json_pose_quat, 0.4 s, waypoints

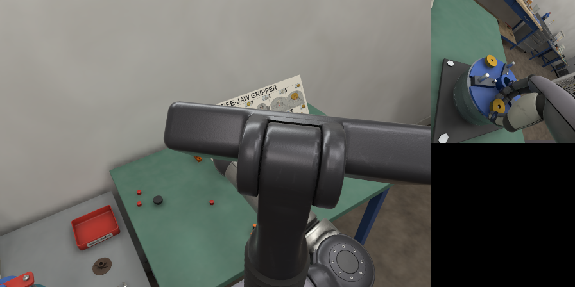R 503 -356 962, 1 0 -100, -71 -71 -1, 19, tips 12 25 104, 20 56 105, 5 57 105, -8 34 51. Base. Camera -74 125 1721, 68 -35 -64, -50 -87 -5
{"arm": {"position": [0.503, -0.356, 0.962], "rotation": [0.003, -0.924, 0.382, -0.002], "gripper": 0.019, "thumb": [0.012, 0.025, 0.104], "index": [0.020, 0.056, 0.105], "middle": [0.005, 0.057, 0.105], "ring": [-0.008, 0.034, 0.051]}, "base": [0.000, 0.000, 0.000]}

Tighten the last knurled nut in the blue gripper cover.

{"arm": {"position": [0.501, -0.356, 0.962], "rotation": [-0.003, -0.710, 0.704, 0.001], "gripper": 0.005, "thumb": [0.014, 0.041, 0.099], "index": [0.019, 0.048, 0.103], "middle": [0.005, 0.049, 0.102], "ring": [-0.008, 0.035, 0.048]}}
